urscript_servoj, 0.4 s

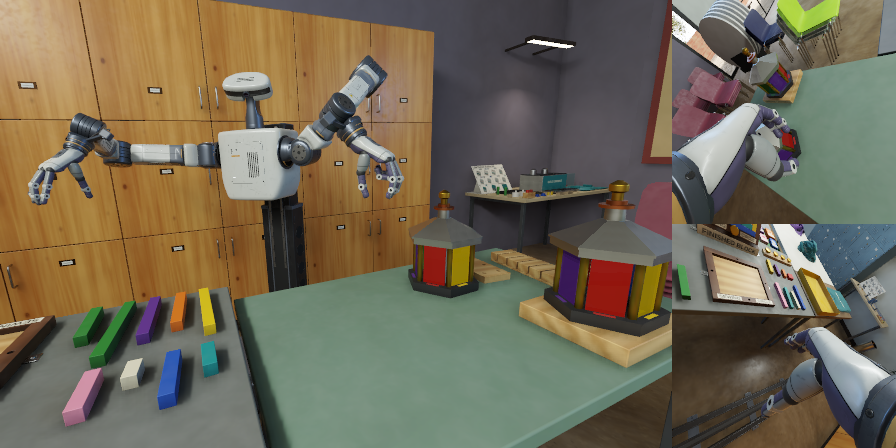R joints 94 57 -80 104 68 -77 47, 601 -271 283, 0 0 -100, 100 0 0, 96, tips 15 -12 123, 21 106 124, 4 106 125, -13 107 122, -28 104 102. L joints -5 132 -16 108 88 -69 108, 416 582 279, -1 0 -100, -5 -100 0, 43, tips 15 -18 124, 23 -76 125, 6 -76 125, -10 -40 66, -21 -39 60. Torso joints 650. Base. Camera 1164 759 368, -91 -35 -21, -35 94 -4
servoj([1.6455, 1.0004, -1.4037, 1.8085, 1.1953, -1.3378, 0.8270]) # right
rq_move(0) # right
set_thumb([0.015, -0.012, 0.123]) # right
set_index([0.021, 0.106, 0.124]) # right
set_middle([0.004, 0.106, 0.125]) # right
set_ring([-0.013, 0.107, 0.122]) # right
set_little([-0.028, 0.104, 0.102]) # right
servoj([-0.0816, 2.3089, -0.2713, 1.8839, 1.5405, -1.1990, 1.8864]) # left
rq_move(141) # left
set_thumb([0.015, -0.018, 0.124]) # left
set_index([0.023, -0.076, 0.125]) # left
set_middle([0.006, -0.076, 0.125]) # left
set_ring([-0.010, -0.040, 0.066]) # left
set_little([-0.021, -0.039, 0.060]) # left
set_torso([0.650])
set_base([0.000, 0.000, 0.0000])

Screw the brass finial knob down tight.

servoj([1.6450, 1.0011, -1.4038, 1.8102, 1.1950, -1.3375, 0.8282]) # right
servoj([-0.1400, 2.2950, -0.1780, 1.9062, 1.4951, -1.1187, 1.8000]) # left
set_thumb([0.016, -0.018, 0.124]) # left
set_index([0.024, -0.076, 0.125]) # left
set_little([-0.021, -0.039, 0.059]) # left
